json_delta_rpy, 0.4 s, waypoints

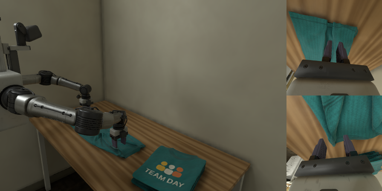R 439 -466 76, 0 0 -100, 99 -13 1, 50. L 591 65 101, 0 0 -100, 99 -13 0, 16. Base. Camera -271 -1211 690, 75 60 -29, 63 -77 3

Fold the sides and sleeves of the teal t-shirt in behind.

{"right": {"position": {"x": -3.8, "y": 4.6, "z": -10.0}, "rotation": {"roll": 0.6, "pitch": -0.1, "yaw": 0.4}}, "left": {"position": {"x": -0.2, "y": -0.2, "z": 0.2}}, "base": {"forward": 0.7, "left": -0.1, "turn_left": 0.0}}
